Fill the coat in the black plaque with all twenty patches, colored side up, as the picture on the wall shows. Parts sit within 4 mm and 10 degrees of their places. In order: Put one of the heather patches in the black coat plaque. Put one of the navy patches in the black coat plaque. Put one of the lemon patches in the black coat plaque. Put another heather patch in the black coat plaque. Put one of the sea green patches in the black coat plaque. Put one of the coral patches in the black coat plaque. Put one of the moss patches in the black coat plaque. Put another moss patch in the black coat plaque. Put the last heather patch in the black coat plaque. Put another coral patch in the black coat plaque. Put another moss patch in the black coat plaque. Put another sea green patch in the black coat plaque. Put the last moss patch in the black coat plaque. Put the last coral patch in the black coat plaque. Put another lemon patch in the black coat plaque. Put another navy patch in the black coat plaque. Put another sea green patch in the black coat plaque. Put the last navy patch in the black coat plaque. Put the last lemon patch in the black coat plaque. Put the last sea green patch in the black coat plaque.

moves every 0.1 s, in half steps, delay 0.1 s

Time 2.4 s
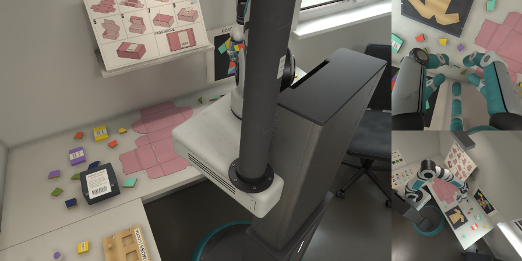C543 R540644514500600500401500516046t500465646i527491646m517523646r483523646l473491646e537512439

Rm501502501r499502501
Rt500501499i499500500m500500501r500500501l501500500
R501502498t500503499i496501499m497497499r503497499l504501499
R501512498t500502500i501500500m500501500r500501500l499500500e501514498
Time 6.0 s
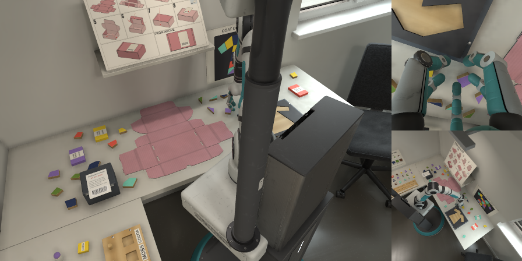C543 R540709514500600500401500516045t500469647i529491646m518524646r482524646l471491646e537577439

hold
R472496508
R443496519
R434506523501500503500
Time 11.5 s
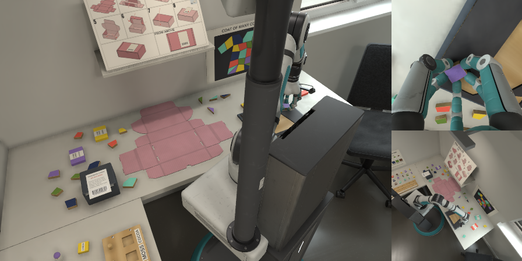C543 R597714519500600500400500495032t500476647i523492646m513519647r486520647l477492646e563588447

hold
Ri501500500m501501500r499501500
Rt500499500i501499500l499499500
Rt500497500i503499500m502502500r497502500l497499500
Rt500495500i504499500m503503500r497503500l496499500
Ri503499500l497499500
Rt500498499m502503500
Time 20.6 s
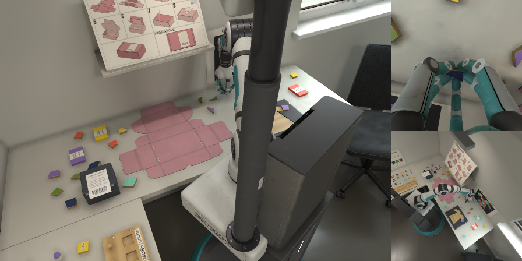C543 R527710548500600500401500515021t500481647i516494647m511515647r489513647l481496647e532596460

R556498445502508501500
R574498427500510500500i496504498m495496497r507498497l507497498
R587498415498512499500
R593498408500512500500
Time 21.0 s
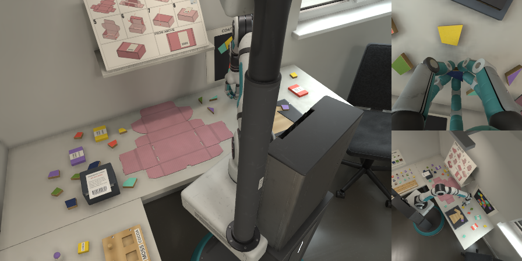C543 R542710534500600500403500523021t500481647i516494647m511515647r489514647l481495647e538586452

R594498406500512500500
R594498406498514499500
R594498406498514499500
R594498406498512499500
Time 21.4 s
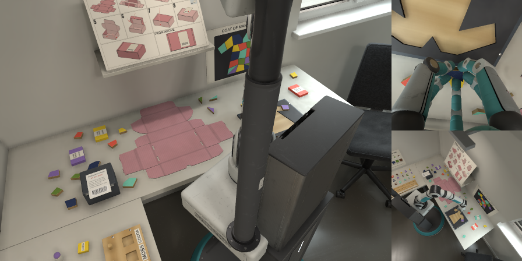C543 R562710514499600500405499532021t500481647i516494647m511515647r489514647l481495647e546578440

R593498408501512498500
R593498408501512498500
R588498411498512499500
R577498424498512499500
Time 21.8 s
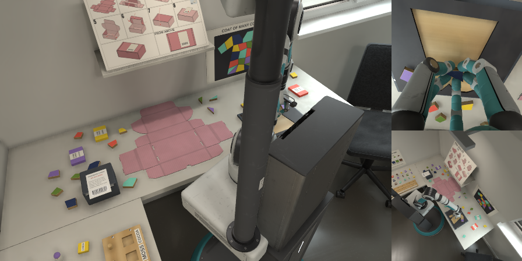C543 R582710494499600501409499541021t500481647i516494647m511515647r489514647l481495647e554573430

R562500438499510497500
R541504457499506497500
R525506475
R512512489
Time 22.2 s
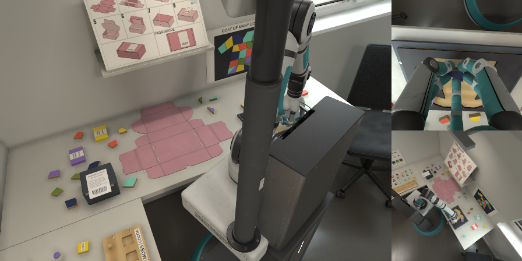C543 R593711484500600500411500545021t500481647i516494647m511515647r489514647l481495647e557572426

R503516497
R498514499
R497510501500502500500t500503499i498503499m496497498r505498498l505498498
Rt500501499i499501499m499499499r502499499l502499499
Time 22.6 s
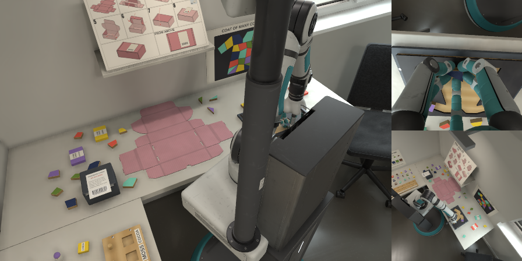C543 R593714484500600500411500546021t500481647i516494647m511515647r489514647l481495647e558573428

R500500500t500499500i501500500m500501500r500501500l499500500
Rm500501500r500501500
Rt500499500i501500500m500501500r500501500l499499500
Rt500499500i501500500m501501500r500501500l499499500
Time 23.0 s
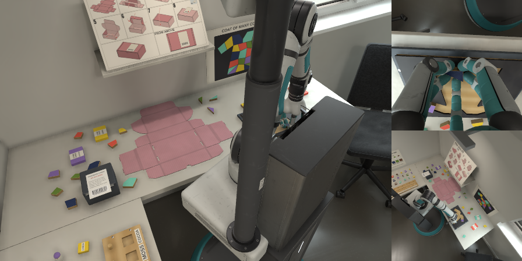C543 R593714484500600500411500546024t500480647i517494647m512517648r488515648l480496647e558574428

Rt500496500i503499500m502503500r498503500l497498500
Rt500493499i507498499m503505499r496506499l494497499
Ri508498499m503505499r496506499l495497499
Ri506499500
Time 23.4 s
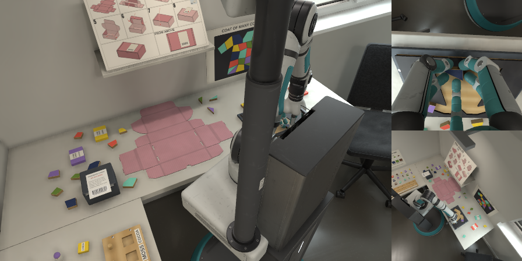C543 R593714484500600500411500546034t500474646i522492646m514520647r485520647l475493647e558574428

Rt500499500r499502500l499499500
Rm501500500
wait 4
R498498499
hold
R498500499
R498500499
hold
R498498499499500497500
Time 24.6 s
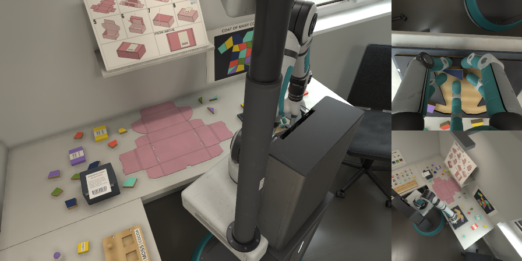C543 R593714484500600500411500546038t500473646i525492647m516522647r484522647l474492647e558574428

R498494499492500487500
R498490499487498475500
R503492499488498473500
R506494496488500477500
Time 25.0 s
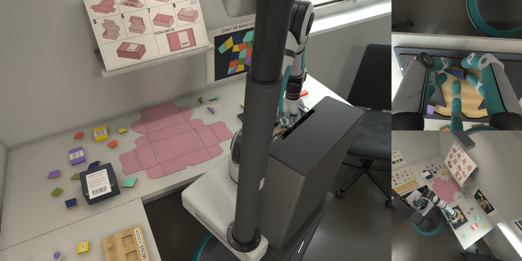C543 R593713484512599494412514545038t500473646i525492647m516522647r484522647l474492647e555573429

R508496494490502480500
R509496499492500485500
R509498499
R509498499
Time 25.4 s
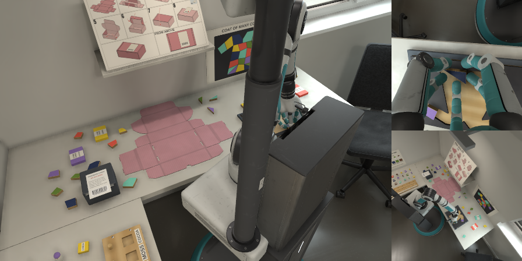C543 R595712483524596487414527544038t500473646i525492647m516522647r484522647l474492647e554574431

R509498499
R506498500
hold
R498500499
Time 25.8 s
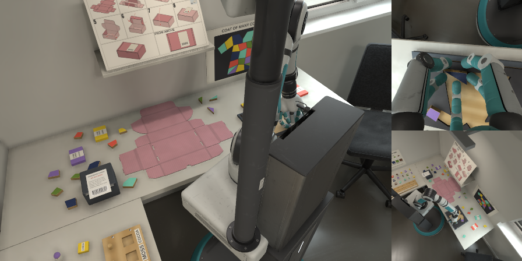C543 R597712483524596487414527544038t500473646i525492647m516522647r484522647l474492647e554574431

R493500502
hold
hold
hold
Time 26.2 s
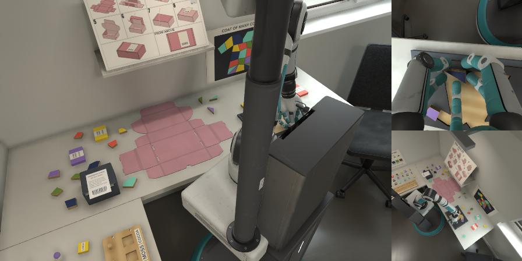C543 R596712484524596487414527544038t500473646i525492647m516522647r484522647l474492647e554574432

R500490500503500503500
R501482498507500511500
R501482496512500527500
R504484495521500540500
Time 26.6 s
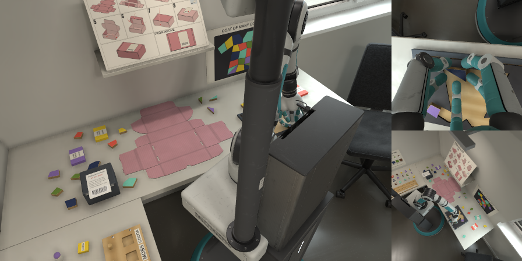C543 R596710484519598491413521544038t500473646i525492647m516522647r484522647l474492647e555573428

R505488497519500533500
hold
hold
hold
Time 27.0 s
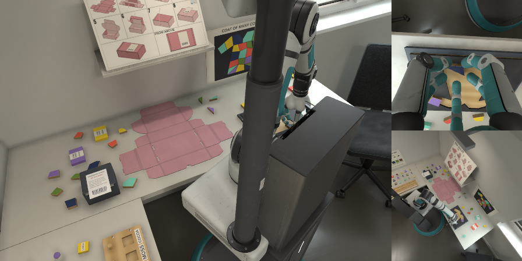C543 R596708484500600500411500545038t500473646i525492647m516522647r484522647l474492647e558572425

R498498499
B498497500
B492491500
B485484500
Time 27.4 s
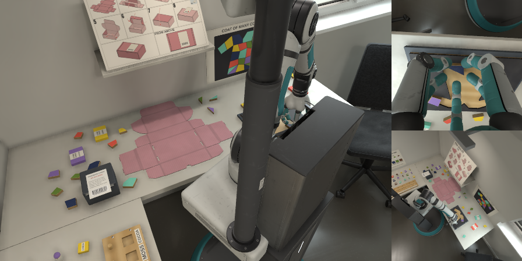C543 R597708484501600500411500545038t500473646i525492647m516522647r484522647l474492647e560572425

B478476500
B473470500
B468465501
B465462501
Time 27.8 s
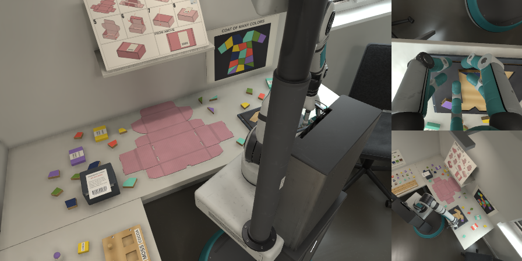C543 R612708484501600500411500545038t500473646i525492647m516522647r484522647l474492647e576572426

B464460500
B464460500
B466462501
B468465501
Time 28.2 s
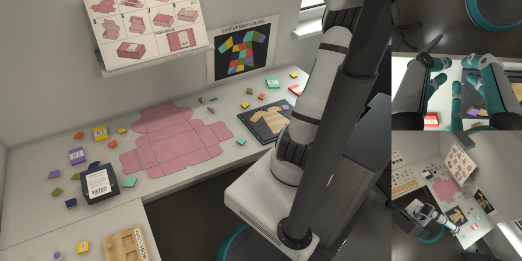C543 R635708485500600500411500545038t500473646i525492647m516522647r484522647l474492647e599572427

B472469500
B477475500
B484482500
B491490500
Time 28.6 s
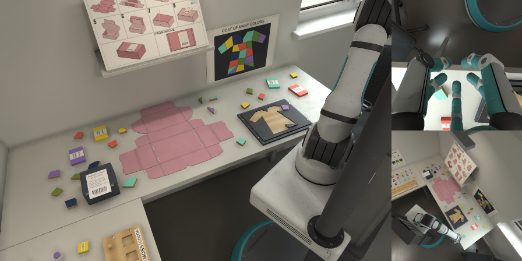C543 R652708486500600500411500545038t500473646i525492647m516522647r484522647l474492647e614572427

hold
R496498501500500500500
hold
hold
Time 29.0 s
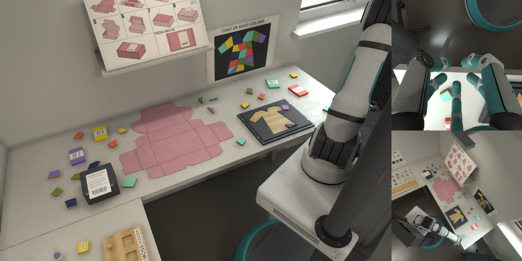C543 R653708486500600500411500545038t500473646i525492647m516522647r484522647l474492647e615572427

hold
hold
hold
R486498504t500499500i502499500m500501500r500501500l499499500
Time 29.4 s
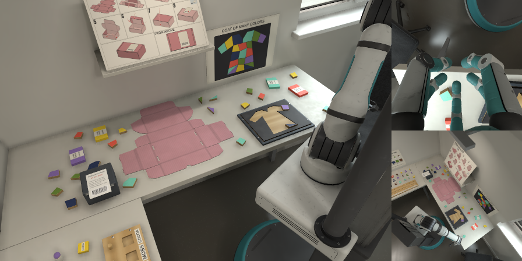C543 R654708486500600500411500545038t500473646i525492647m516522647r484522647l474492647e615572427

R471500512500498500500t500496500i504499500m502503500r498503500l497498500
R447500520500496500500
R423500529500494500500
R401498539500492500500
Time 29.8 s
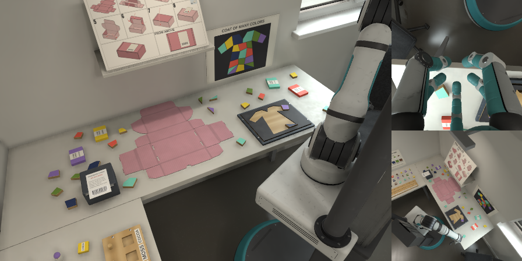C543 R645708490500600500410500543044t500470646i528491647m518524647r482524647l472490647e611572429

R384498546500490500500l499500500
R376498550500490500500
R376500550501490503500
R376500550501490503500
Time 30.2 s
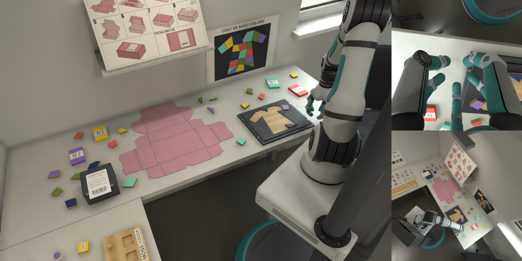C543 R621708500501600500407501537045t500469646i529491647m518524647r482525647l471490647e602572433

R376498550499490502500
R376498552500490500500
R378500551502490501500
R378500551501490503500
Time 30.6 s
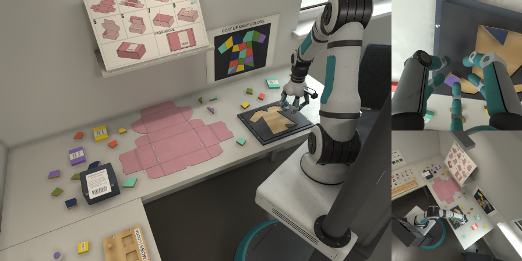C543 R594708511501600500405501530045t500469646i529491647m518524647r482525647l471490647e592575439

R378498551501490503500
R378498551501490503500
R381498547501490503500
R398498542499490502500
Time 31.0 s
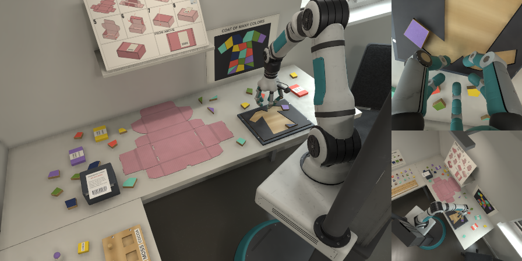C543 R567709522501600500403501523045t500469646i529491647m518524647r482525647l471490647e581581446

R417500534499492502500
R444510522
R467520512502498501500
R485514506
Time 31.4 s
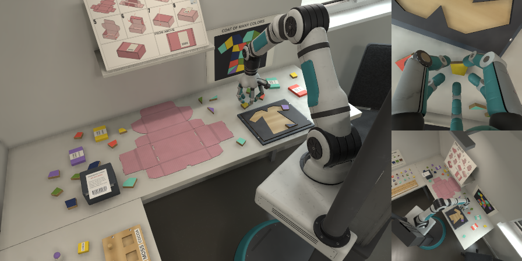C543 R551710528500600499402501518045t500469646i529491647m518525647r482525647l471490647e575587451

hold
hold
hold
hold
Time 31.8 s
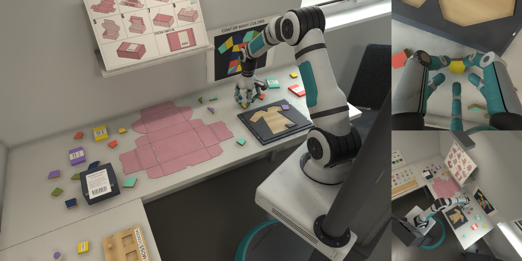C543 R550712529500600500402500518045t500469646i529491647m518525647r482525647l471490647e574587452

hold
R503498499
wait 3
R501514498500498500500
R503530499
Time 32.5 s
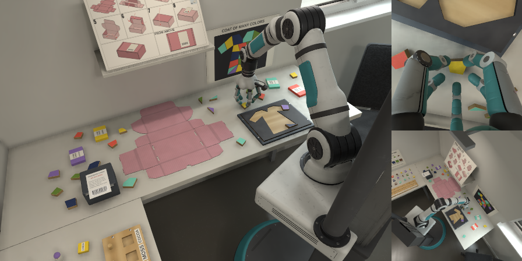C543 R550713529500600500402500517045t500469646i529491647m518525647r482525647l471490647e574588452

R503532499
R501520498
R501508498
R501502496
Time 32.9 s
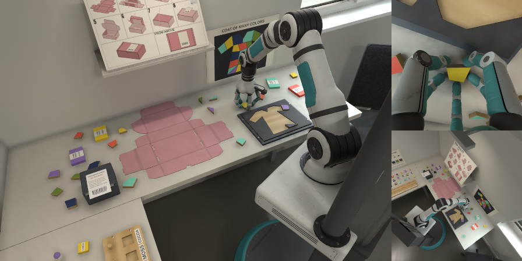C543 R550718529500600500401500517045t500469646i529491647m518525647r482525647l471490647e574590454

hold
Rt500503500i497501500m498497500r502497500l503501500
Rt500505500i495501500m497496500r503496500l505502500
Rm497496500r503496500
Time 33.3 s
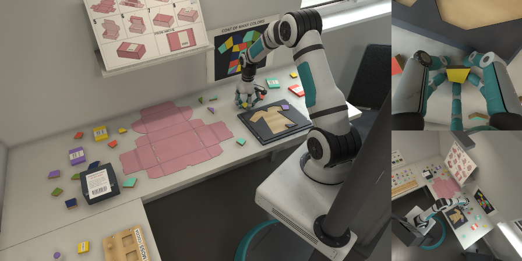C543 R550718529500600500401500517041t500472646i527491647m517523647r483523647l473491647e574590454

Rt500505500i495501500m497496500r503496500l505502500
Rt500505500i495502500m497496500r503496500l505502500
Ri498501500m497496500r502498500l505502500
Rt500501499i497501498m498497498r502497498l503501498
Rt500502498i495502497m496495497r504495497l505502497
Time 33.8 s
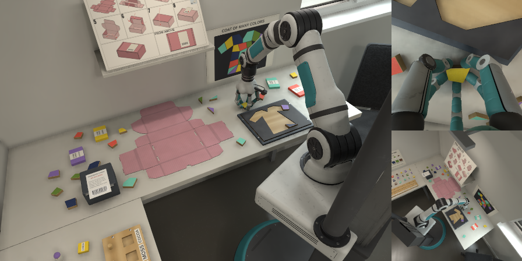C543 R550718529500600500401500517033t500476647i524492647m515520648r485520648l477493648e574590454

R500494500
R500482500m497496498
R501468498
R503458499
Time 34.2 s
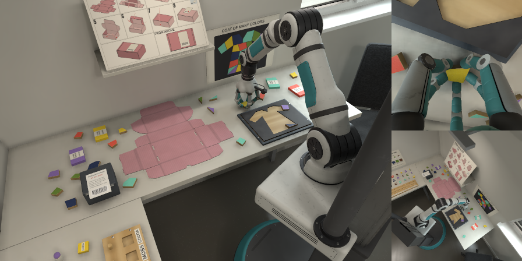C543 R550715529500600500401500517033t500476646i523492646m515519647r485520647l477492647e574588453

R503462499
R501480498
hold
Ri497504499m496496498
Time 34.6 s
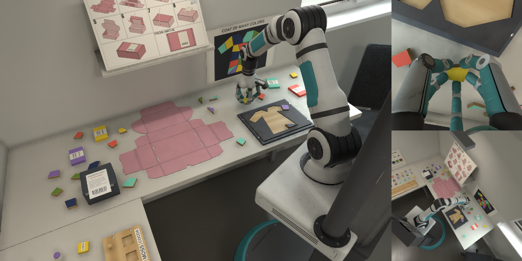C543 R550710529500600500401500517032t500476646i522491646m515520647r485519647l477493647e575586451

Rl505501498
R506498494i498504499
R514498483499504502500m496496497
R528498465499510502500i498504498l504502498
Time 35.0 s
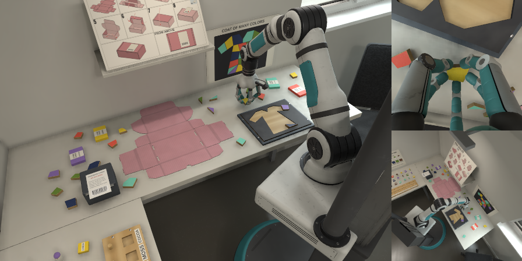C543 R551710528500600500402500518032t500476646i522491646m514520647r485519647l477492647e575585450

R547498442500516500500
R562498421500520500500
R575498405500526500500m497495498
R583498395500528500500
